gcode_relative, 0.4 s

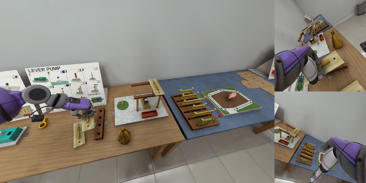R 274 -400 471, 0 0 -100, 100 0 0, 96, tips 15 -12 123, 21 106 124, 4 106 125, -13 107 122. L 405 256 119, 0 0 -100, -39 92 0, 1, tips 18 -34 106, 19 -56 108, 6 -44 65, -10 -41 57. Base. Head 0 45. Camera 155 0 550, 71 0 -70, 0 -100 0

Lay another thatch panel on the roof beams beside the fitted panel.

T2 G91 G1 X40.4 Y-77.2 Z31.3 A0.4 B-0.3 C-2.6 S0.0
